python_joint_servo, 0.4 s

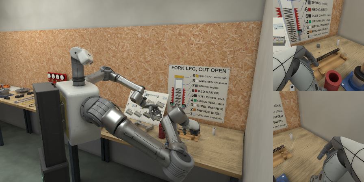R joints 35 55 -42 122 25 -78 108, 664 -240 173, 29 41 -86, 82 -57 0, 30, tips 13 19 134, 17 83 135, 7 47 80, -11 44 72. L joints 84 60 -95 101 -133 30 -68, 673 111 150, 10 -57 -82, -99 -17 0, 43, tips 12 -10 134, 16 -92 135, 6 -47 80, -11 -44 71. Torso joints 693. Base. Camera -209 -1008 741, 51 82 -26, 85 -53 0
right.servo_j([0.617, 0.960, -0.738, 2.136, 0.428, -1.365, 1.880])
right.gripper.move(0.030)
right.move_thumb(0.013, 0.019, 0.134)
right.move_index(0.017, 0.083, 0.135)
right.move_middle(0.007, 0.047, 0.080)
right.move_ring(-0.011, 0.044, 0.072)
left.servo_j([1.463, 1.046, -1.650, 1.766, -2.326, 0.532, -1.193])
left.gripper.move(0.043)
left.move_thumb(0.012, -0.010, 0.134)
left.move_index(0.016, -0.092, 0.135)
left.move_middle(0.006, -0.047, 0.080)
left.move_ring(-0.011, -0.044, 0.071)
torso.move(0.693)
base.move(0.000, 0.000, 0.000)

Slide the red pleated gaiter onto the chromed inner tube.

right.servo_j([0.617, 0.960, -0.738, 2.135, 0.429, -1.364, 1.879])
left.servo_j([1.451, 1.025, -1.639, 1.757, -2.342, 0.544, -1.181])
left.move_ring(-0.011, -0.043, 0.071)
